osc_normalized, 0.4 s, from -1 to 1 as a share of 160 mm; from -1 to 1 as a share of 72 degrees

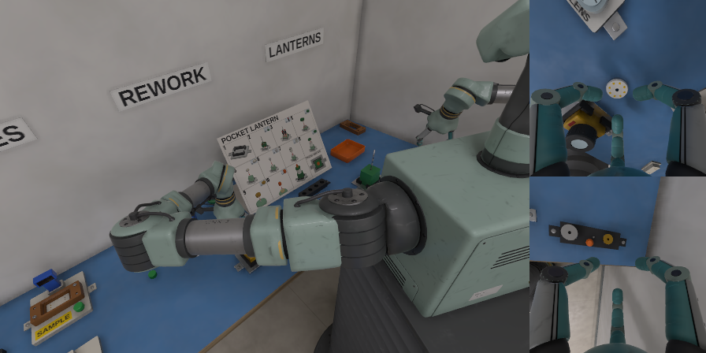R 516 -369 141, 40 -13 -91, 6 -98 17, 59, tips 0 -38 147, 32 19 147, -33 19 147. L 388 412 38, 0 0 -100, 97 26 0, 47, tips 0 31 133, 27 -16 132, -27 -16 133. Base. Camera -199 376 717, 77 -12 -63, -23 -97 -10

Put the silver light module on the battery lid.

[0.000, 0.000, 0.000, 0.000, 0.000, 0.000, 0.17, 0.000, 0.000, 0.000, 0.000, 0.000, 0.000, 0.000, 0.000, 0.000, 0.000, 0.003, -0.166, 0.000, 0.000, 0.000, 0.33, 0.000, 0.000, 0.000, 0.000, 0.000, 0.000, 0.000, 0.000, 0.000, 0.000, 0.000, 0.000]
